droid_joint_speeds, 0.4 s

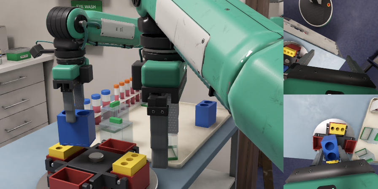R joints 89 10 -78 76 -94 102 66, 637 24 1057, -1 -1 -100, 0 -100 1, 48. L joints 107 74 -80 133 -69 106 -118, 379 328 1133, 0 0 -100, 0 100 0, 110. Torso joints 638. Base. Camera 306 843 1354, 20 -94 -28, -98 -20 -2

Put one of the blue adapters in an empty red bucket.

[-0.05, -0.36, -0.06, -0.24, -0.07, -0.09, 0.71, 0.66, 0.00, -0.01, 0.00, 0.00, 0.00, 0.00, 0.01, 0.00, 0.000, 0.000, 0.000, 0.000]
